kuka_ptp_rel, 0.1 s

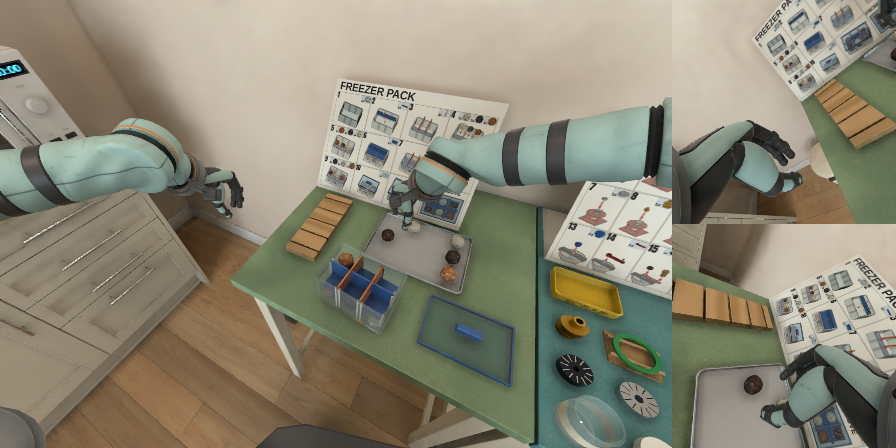R joints 114 41 -111 91 -110 47 -132, 570 -35 93, -9 -3 -100, 92 38 -9, 25, tips 12 13 104, 13 65 105, 5 37 62. L joints 64 92 -51 125 88 -76 79, 482 303 152, 1 0 -100, -100 1 -1, 18, tips 12 -24 105, 20 -54 105, 6 -55 105. Torso joints 235. Base. Camera 148 18 500, 67 15 -72, 19 -98 -2

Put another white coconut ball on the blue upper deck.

R: PTP_REL {A1 -2.08, A2 -0.02, A3 0.08, A4 -3.09, A5 1.64, A6 -1.35, A7 -3.38}
R: GRIP(25.0)
L: GRIP(17.7)
